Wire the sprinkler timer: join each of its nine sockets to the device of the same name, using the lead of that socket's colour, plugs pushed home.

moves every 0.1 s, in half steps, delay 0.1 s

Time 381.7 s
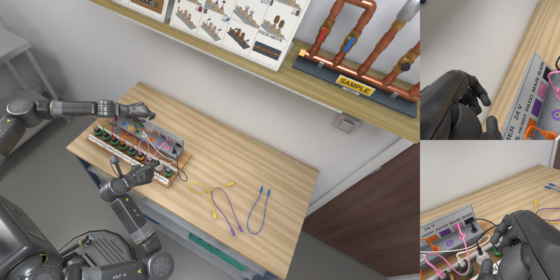C555 R452738375482572568597499526014t517527606i518567608m506544574r490540566l479539560e477736276 L448741439526592530409533477007t517469606i518437608m506457574r490459566l478461559e336703410

R505490490 L554492503529514511500
L543494503525510511500
L530494503517508507500
L520494502512506504500
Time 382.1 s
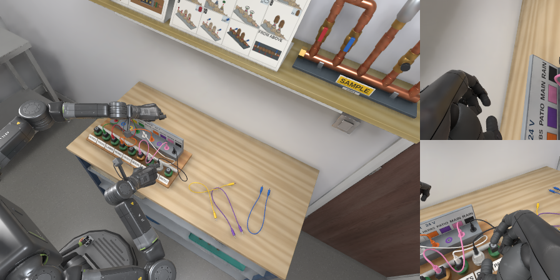C555 R454736372478573565595500532014t517527606i518567608m506544574r490540566l479539560e479733272 L460739441522586546404528493007t517469606i518437608m506457574r490459566l478461559e349701406

hold
hold
hold
hold
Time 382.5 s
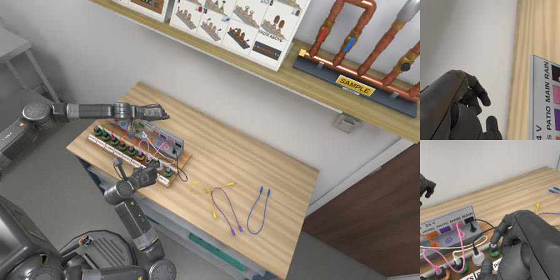C555 R454736372478573565595500532014t517527606i518567608m506544574r490540566l479539560e479733272 L463739441521584550404526497007t517469606i518437608m506457574r490459566l478461559e352701404

hold
R498498501 L496498499
R496500501
L496498501
Le504496499
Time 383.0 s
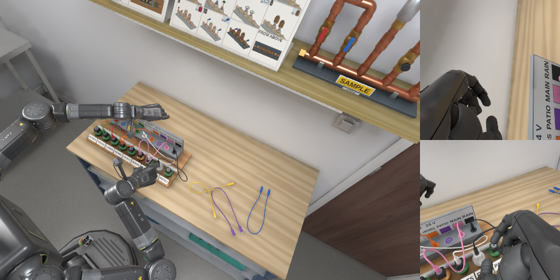C555 R454736373478573565595500532014t517527606i518567608m506544574r490540566l479539560e479733272 L462739441521584550404526497007t517469606i518437608m506457574r490459566l478461559e352701404

L497498499
hold
hold
B501496499
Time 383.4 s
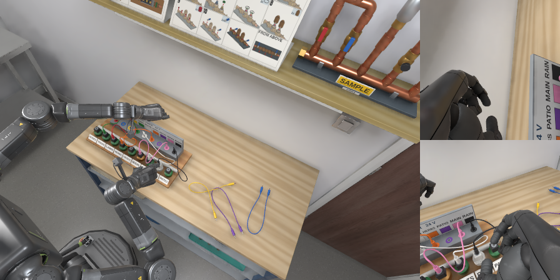C555 R454736373478573565595500532014t517527606i518567608m506544574r490540566l479539560e479734272 L462739441521584550404526497007t517469606i518437608m506457574r490459566l478461559e352700404

B504489498
B508481496
B511473494
B514465492
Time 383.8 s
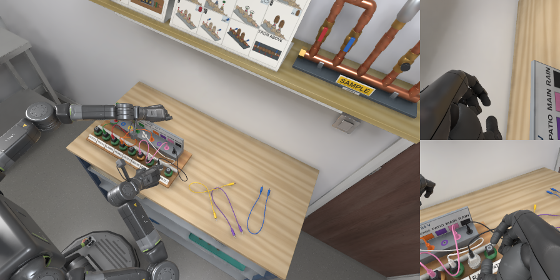C555 R459736370479573565595499531014t517527606i518567608m506544574r490540566l479539560e483734270 L468739439522584549404527497007t517469606i518437608m506457574r490459566l478461559e357700403

B516458491
B519452489
R497496497 B521447488
B522444487
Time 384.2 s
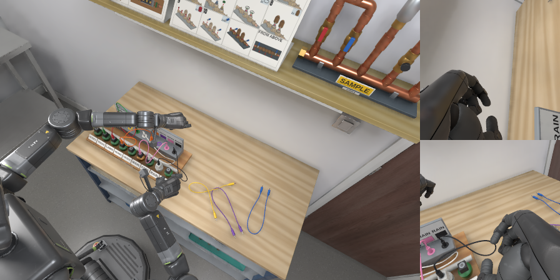C555 R482736361481573566596499528014t517527606i518567608m506544574r490540566l479539560e500734261 L493739429523584549404526500007t517469606i518437608m506457574r490459566l478461559e378700397

B523441487
B524437486
B525436486
B525434485
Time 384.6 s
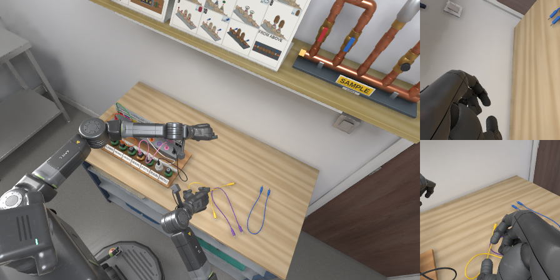C555 R511736347484573566597500524014t517527606i518567608m506544574r490540566l479539560e525734247 L525739415525584548404526504007t517469606i518437608m506457574r490459566l478461559e408700387

B525436486
B524438486
B523440486
B522443487
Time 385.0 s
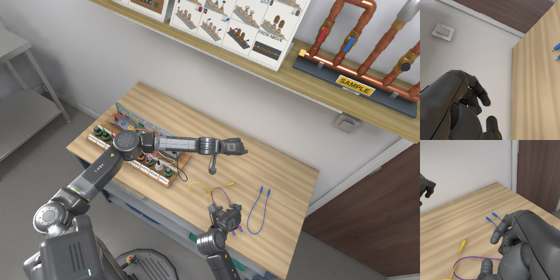C555 R542736330486573567598500520014t517527606i518567608m506544574r490540566l479539560e551734230 L559739397527584547404526508007t517469606i518437608m506457574r490459566l478461559e440700376

B520448489
B518454490
B516460491
B513467492
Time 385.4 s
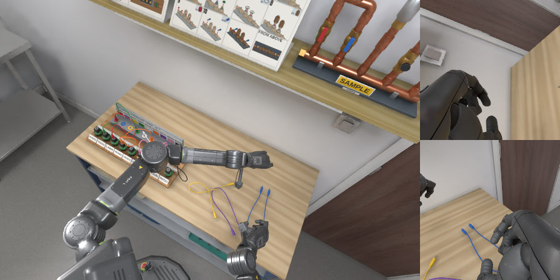C555 R566736316489573568599500517014t517527606i518567608m506544574r490540566l479539560e572734215 L585739383528584546404526512007t517469606i518437608m506457574r490459566l478461559e466700365

L492498503 B510474494
B507482496
B505489498
hold
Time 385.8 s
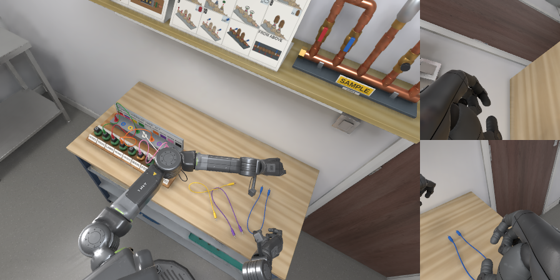C555 R576736309490573568599500515014t517527606i518567608m506544574r490540566l479539560e583734207 L596739376529584545404526513007t517469606i518437608m506457574r490459566l478461559e479700359

hold
hold
hold
hold
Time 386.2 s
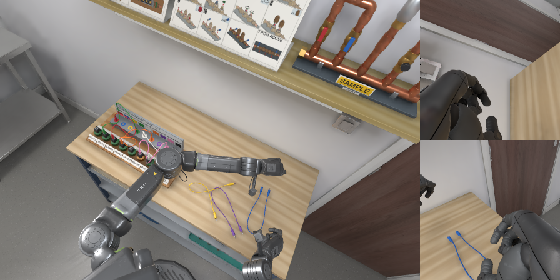C555 R576736310490573568599499515014t517527606i518567608m506544574r490540566l479539560e584734207 L596739376530584545404526513007t517469606i518437608m506457574r490459566l478461559e481700359

L501510497503502501500
R497498499 L499524498507504502500
L497544499514506504500
L499562496518508504500
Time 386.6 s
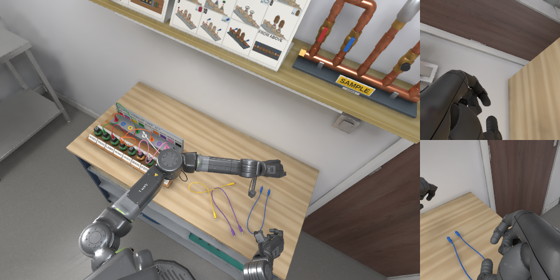C555 R576736310490573568599500515014t517527606i518567608m506544574r490540566l479539560e584734206 L597743376529583548404525516007t517469606i518437608m506457574r490459566l478461559e481702358

L498582494523512507500
L500594494528512508500
L501598496530512507500
L502598493528514508500e518548479
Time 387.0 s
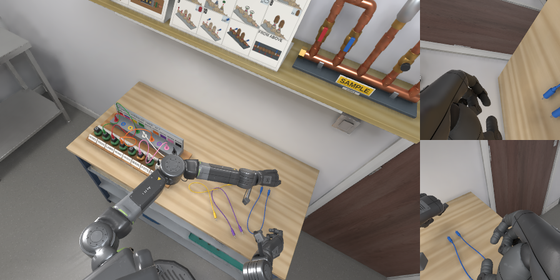C555 R576736310490573568599500515014t517527606i518567608m506544574r490540566l479539560e584734207 L597760375529575559405516527007t517469606i518437608m506457574r490459566l478461559e483710357

L501590496523512507500
L499578496519508506500
L497566497512504504500
R498498501 L497550497507504502500
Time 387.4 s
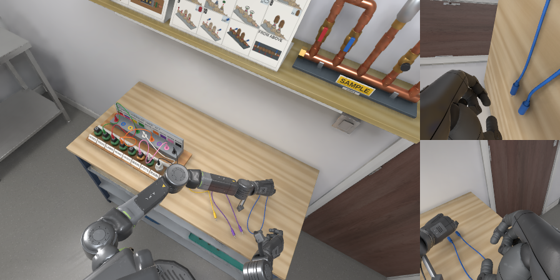C555 R576736310490573568599500515014t517527606i518567608m506544574r490540566l479539560e584734207 L598778375531566568407506536007t517469606i518437608m506457574r490459566l478461559e486720352

L498532501
L498518501
L497506499
L497500499
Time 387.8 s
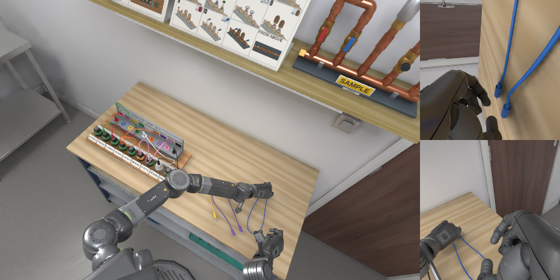C555 R576736310490573568599500515014t517527606i518567608m506544574r490540566l479539560e584734207 L598785375531565569407505537007t517469606i518437608m506457574r490459566l478461559e487725350

hold
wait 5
L496496501
hold
hold
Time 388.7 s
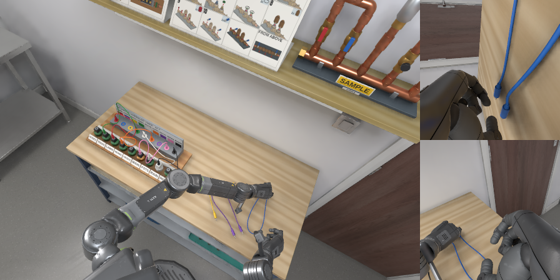C555 R576736310490573568599500515014t517527606i518567608m506544574r490540566l479539560e584734207 L598785375531565569407505537007t517469606i518437608m506457574r490459566l478461559e487726350

hold
L497504497
L495512497
L491520499
L488520502
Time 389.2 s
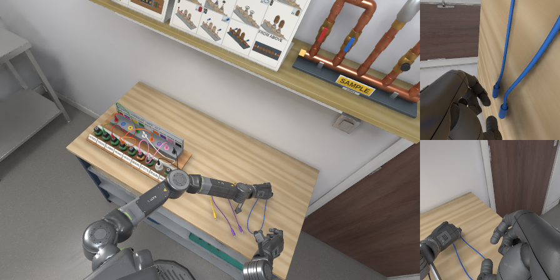C555 R576736310490573568599500515014t517527606i518567608m506544574r490540566l479539560e584734207 L597786375531565569407505537007t517469606i518437608m506457574r490459566l478461559e487726349

L485516505
L484512503
L484508503
L487504504
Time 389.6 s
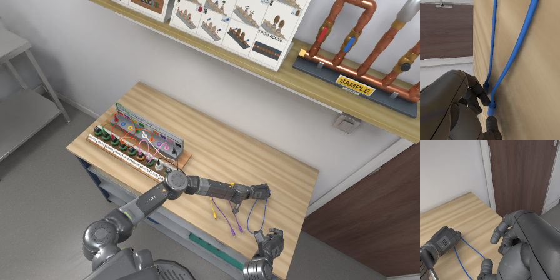C555 R576736310490573568599500515014t517527606i518567608m506544574r490540566l479539560e584734207 L595790376531565569407505537008t517469606i518437608m506457574r490459566l478461559e485729350

hold
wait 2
L497498499
Lt500498500i500503500
L499498498500498500500t500495500i500505500
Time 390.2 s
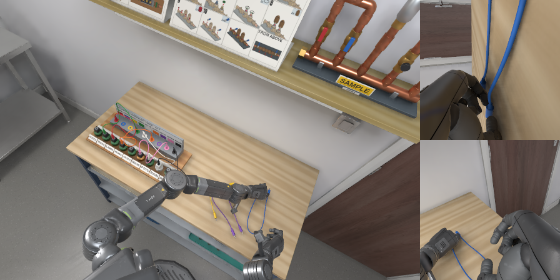C555 R576736310490573568599500515014t517527606i518567608m506544574r490540566l479539560e584734207 L594791376531565569407505537008t517469606i518437608m506457574r490459566l478461559e484730351

L501498496500496500500i500505500
Li501505500
L499498498t500501500
Lt501499499i501504498m500500499r500500499
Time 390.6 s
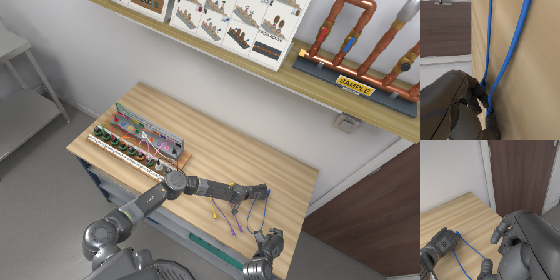C555 R576736310490573568599500515014t517527606i518567608m506544574r490540566l479539560e584734207 L594791376530565569407505535001t517465606i518441609m506457574r490459566l478461559e485730350

Lt501495497i501507496m500500497r500500497l501500497
Lt501496498i501504497
Lt501494498i501506498m500500497r500500497
Rt500501500 L497496499m500500497r500500497l501500498
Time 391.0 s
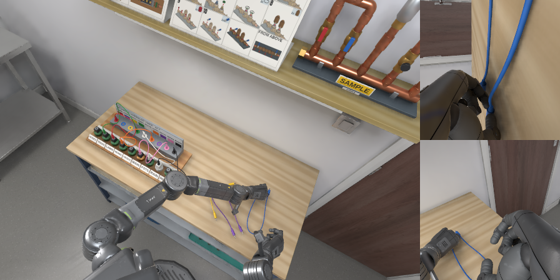C555 R576736310490573568599500515014t517527606i518567608m506544574r490540566l479539560e584734207 L594791376530565569407505535001t517466606i519443608m506457572r490459563l479461557e485730350

L497492499t501494497i501506497m500500497l500500498
L498486501t501493497i501507496m500500497r500500497l500500498
L496474501t501492496m500500497r500500497l500500498
L496462501499498498500t501493497i501506497m500500497l500499498
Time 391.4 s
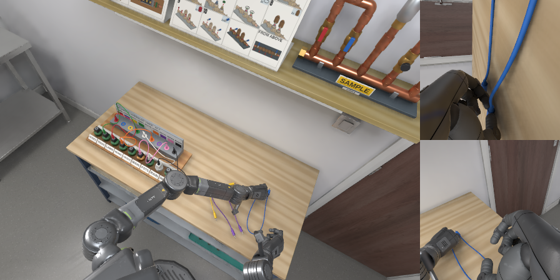C555 R576736310490573568599500515013t517527606i518567608m506544574r490540566l479539560e584734207 L594790376530565569407505536001t517466606i519443608m506456568r490460560l479461555e485730350

L493444498498498494500m500500497r500499497l500499498e486472521
L490430495496498489500m500500497l500499498e478470528
L485416492495496485500m500499498
L482406491491496480500r499499499l500499499
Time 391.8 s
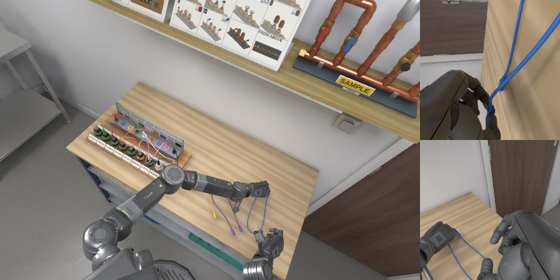C555 R576736310490573568599500515013t517527606i518567608m506544574r490540566l479539560e584733207 L593780375532565569407509534001t517466606i519443609m506456564r491459557l479460552e481725355

L480398490491496478500
L478398490490496476500t501492496i501508496r499498499
L477394489490498476500t501491495i501509495
L477396489490498476500t501490495i501510494e461480523
